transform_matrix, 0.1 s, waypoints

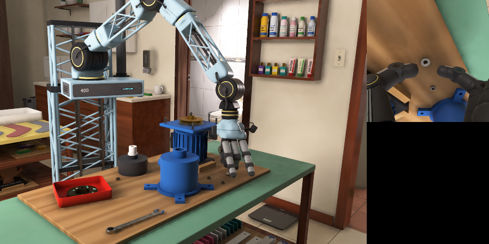R 802 280 841, 11 -4 -99, 94 -33 12, 33, tips 0 -29 158, 30 125 157, 0 27 160, -30 123 159. Base. Camera 1687 -441 1240, -84 50 -21, 51 86 2
matrix: 0.329 0.938 0.111 0.802 0.944 -0.327 -0.039 0.280 0.000 0.117 -0.993 0.841; gripper: 0.033; thumb: 0.000 -0.029 0.158; index: 0.030 0.125 0.157; middle: 0.000 0.027 0.160; ring: -0.030 0.123 0.159
base: 0.000 0.000 0.000

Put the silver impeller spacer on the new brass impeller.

matrix: 0.378 0.919 0.116 0.801 0.926 -0.375 -0.042 0.280 0.005 0.124 -0.992 0.820; index: 0.030 0.124 0.157; middle: 0.000 0.028 0.160; ring: -0.030 0.126 0.156
